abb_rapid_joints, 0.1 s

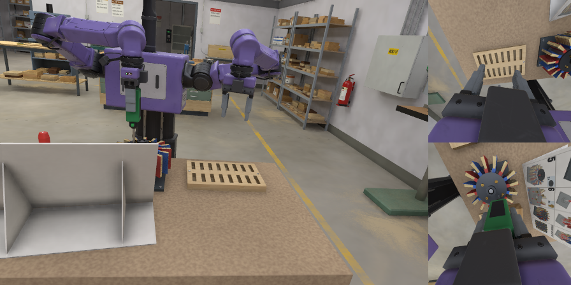R joints 117 9 83 86 -28 -108 13, 437 60 281, 0 1 -100, 99 13 0, 46. L joints 154 73 42 106 -27 -125 61, 439 392 291, 0 0 -100, -17 -99 0, 63. Torso joints 782. Base. Camera 1296 350 515, -93 -2 -36, -6 99 10
T_ROB_R: MoveAbsJ [117.3,8.7,83.3,86.3,-28.3,-108.2,13.0], vmax, fine, tool0;
T_ROB_R: g_MoveTo 46.3;
T_ROB_L: MoveAbsJ [154.3,73.0,42.3,106.0,-27.2,-124.5,61.0], vmax, fine, tool0;
T_ROB_L: g_MoveTo 62.9;
Set_torso [781.5];
Set_base [0.0,0.0,0.0];

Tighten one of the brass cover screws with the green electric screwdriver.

T_ROB_R: MoveAbsJ [117.1,8.4,82.7,86.5,-28.8,-107.9,13.4], vmax, fine, tool0;
T_ROB_R: g_MoveTo 36.6;
T_ROB_L: MoveAbsJ [154.1,72.8,42.4,105.8,-27.3,-124.3,60.8], vmax, fine, tool0;
